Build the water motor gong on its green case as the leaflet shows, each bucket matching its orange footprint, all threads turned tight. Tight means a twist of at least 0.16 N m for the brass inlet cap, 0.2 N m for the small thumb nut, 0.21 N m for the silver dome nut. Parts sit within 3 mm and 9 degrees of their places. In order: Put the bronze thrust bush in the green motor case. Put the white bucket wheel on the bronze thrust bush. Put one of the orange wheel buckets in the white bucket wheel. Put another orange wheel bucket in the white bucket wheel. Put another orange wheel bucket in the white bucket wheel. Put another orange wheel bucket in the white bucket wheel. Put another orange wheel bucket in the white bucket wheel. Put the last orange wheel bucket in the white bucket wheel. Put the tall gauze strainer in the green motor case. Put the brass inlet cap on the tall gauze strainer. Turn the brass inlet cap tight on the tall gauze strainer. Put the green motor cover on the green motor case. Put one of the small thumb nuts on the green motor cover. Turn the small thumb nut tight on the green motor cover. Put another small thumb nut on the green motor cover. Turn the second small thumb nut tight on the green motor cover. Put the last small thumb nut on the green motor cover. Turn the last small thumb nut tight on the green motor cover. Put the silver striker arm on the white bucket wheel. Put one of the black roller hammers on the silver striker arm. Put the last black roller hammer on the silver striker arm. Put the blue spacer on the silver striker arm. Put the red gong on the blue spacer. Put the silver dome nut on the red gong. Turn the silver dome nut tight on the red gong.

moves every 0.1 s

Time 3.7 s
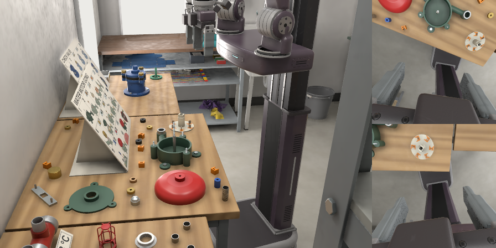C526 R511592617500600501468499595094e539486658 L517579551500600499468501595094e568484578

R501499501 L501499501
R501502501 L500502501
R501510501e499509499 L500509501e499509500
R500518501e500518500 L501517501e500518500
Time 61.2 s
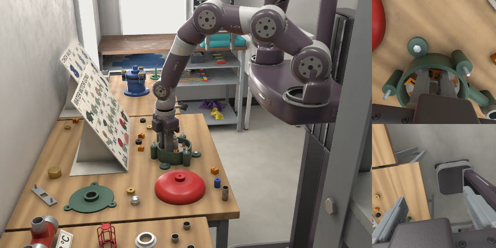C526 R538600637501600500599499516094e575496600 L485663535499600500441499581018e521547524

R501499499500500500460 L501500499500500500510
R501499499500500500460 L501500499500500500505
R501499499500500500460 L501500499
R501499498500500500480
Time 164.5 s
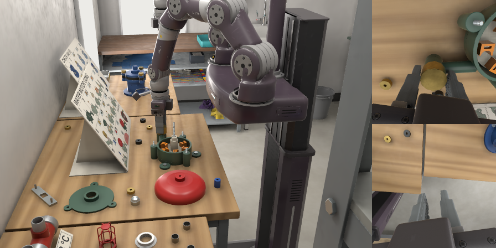C526 R478600645501600500461500592023e522500611 L478660571500600500487500401059e503542549

hold
hold
L501498499
L501487499
L501475497500499500500
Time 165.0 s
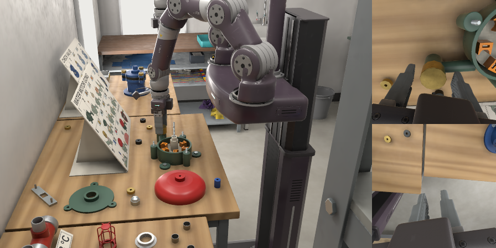C526 R478600645501600500461500592023e522500611 L478658571500600500486500401063e503540548

L501466487500497500500
L500463475500495500500
L497468461500491500500
L493477449500486500500
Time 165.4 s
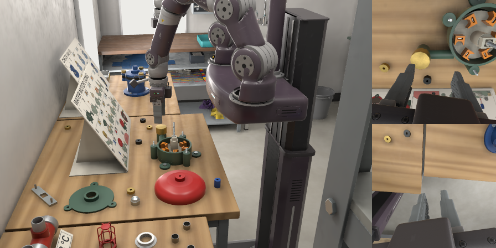C526 R478600645501600500461500592023e522500612 L477644561499600501494501400063e507527539

L490488443500482500500
L487496441499479500500
L483502443499477500500
L481506444499477500500
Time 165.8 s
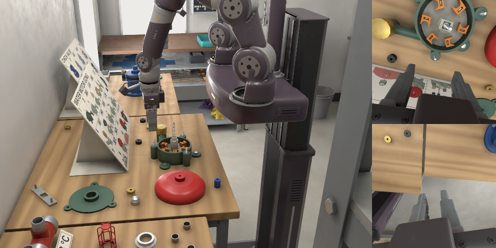C526 R478600645501600500461500592023e522501612 L472641537499600501524501403063e503523524

L479508444499477500500
L476510445499477500500
L473513447499477500500
L471515448499477500500
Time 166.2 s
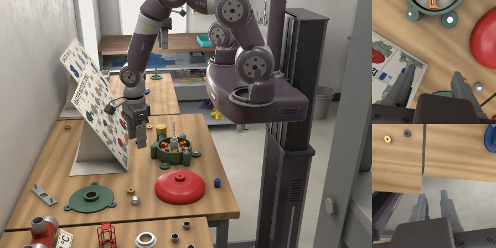C526 R478600645500600500461500592023e522500612 L462646514500600501555501416063e495528510

L469515451499477501500
L467516452499477501500
L464517454499479501500
L463517456499483501500
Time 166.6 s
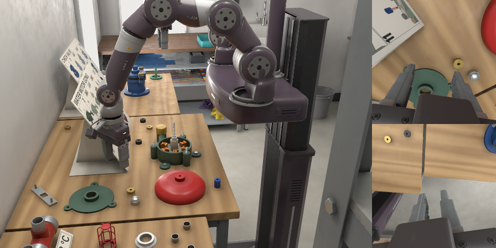C526 R478600645500600500461500592023e522500612 L448652493500600501579501438063e487538497

L464516462499488501500
L468515468499492501500
L475511477499496501500
L483508485
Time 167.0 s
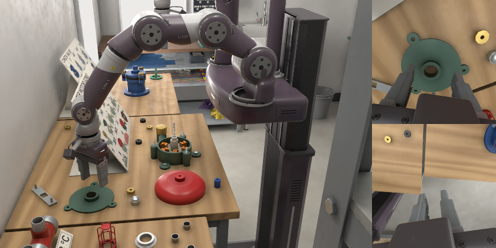C526 R478600644501600500461500592023e522500612 L434659480500600501586500449063e481551490

L491504492
hold
hold
L500499500
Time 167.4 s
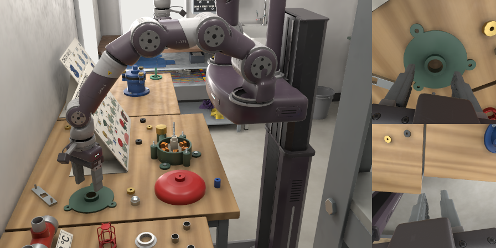C526 R478600645501600500461500592023e522500611 L432660478500600500586500449063e480553489

L500500500
L501506499
L502512498
L503517498500499500500
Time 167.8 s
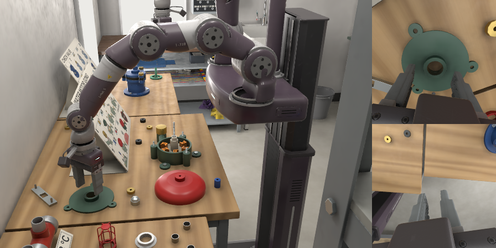C526 R478600645501600500461500592023e522500612 L432663477500600500586500449063e479556488

L502518499
L501517500
L501512500
hold
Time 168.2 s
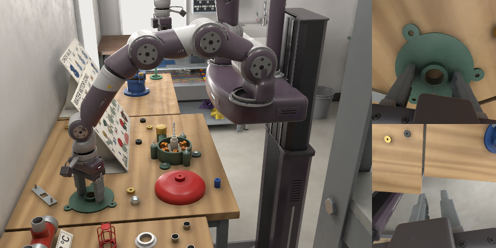C526 R478600645501600500461500592023e522500612 L432670477500600500586500450063e478561488

L501501500
hold
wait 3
L501499500500500501460
L501499500500500501460
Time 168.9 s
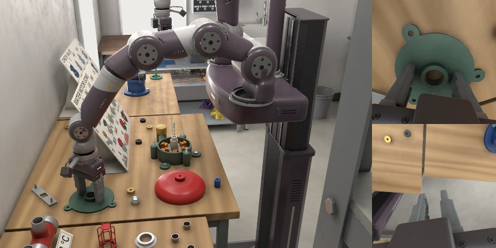C526 R478600645501600500461500592023e522500612 L432670477499600500586501450061e478562488

L501499500500500500460
L501499500500500500490
L501493500500500500490
L502481500500500500490
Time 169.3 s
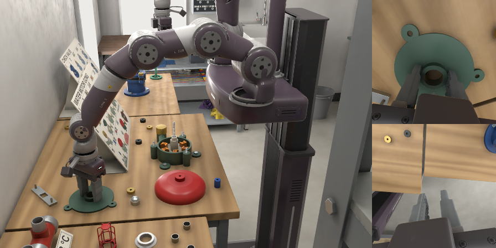C526 R478600645501600500461500592023e522500612 L432670477499600500586501450043e478561488

L509468502500501500500
L522460506500502500500
L533459512500504500500
L541462518500507499500
